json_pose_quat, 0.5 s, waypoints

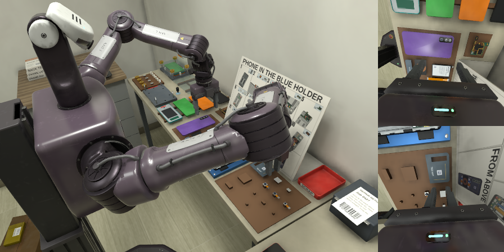R 552 -166 46, 0 1 -100, 100 0 0, 23. L 527 222 97, 0 0 -100, 100 0 0, 81. Base. Camera 75 -651 723, 31 75 -58, 88 -45 -11
{"right": {"position": [0.552, -0.166, 0.046], "rotation": [0.002, -0.708, -0.707, -0.003], "gripper": 0.023}, "left": {"position": [0.527, 0.222, 0.097], "rotation": [0.002, -0.708, -0.707, 0.002], "gripper": 0.081}, "base": [0.000, 0.000, 0.000]}

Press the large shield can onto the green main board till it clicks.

{"right": {"position": [0.555, -0.190, 0.041], "rotation": [-0.003, -0.707, -0.707, 0.000]}}
